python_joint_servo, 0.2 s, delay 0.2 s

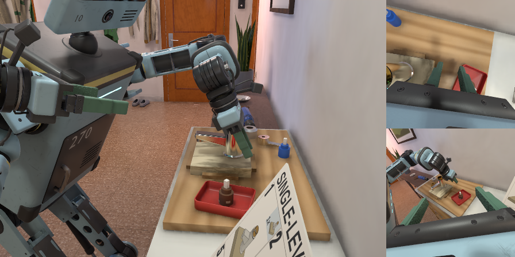R joints 57 48 37 144 -69 89 11, 329 -264 325, 56 78 -29, 81 -58 0, 110. L joints 131 15 -95 100 75 -86 -88, 546 16 133, 45 4 -89, 12 -99 2, 36. Torso joints 390. Base. Camera 621 -723 470, -26 90 -36, 96 28 -1
right.servo_j([0.999, 0.835, 0.654, 2.507, -1.208, 1.557, 0.190])
right.gripper.move(0.110)
left.servo_j([2.288, 0.265, -1.660, 1.737, 1.314, -1.501, -1.531])
left.gripper.move(0.036)
torso.move(0.390)
base.move(0.000, 0.000, 0.000)

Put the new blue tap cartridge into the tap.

left.servo_j([2.266, 0.321, -1.680, 1.514, 1.409, -1.665, -1.223])
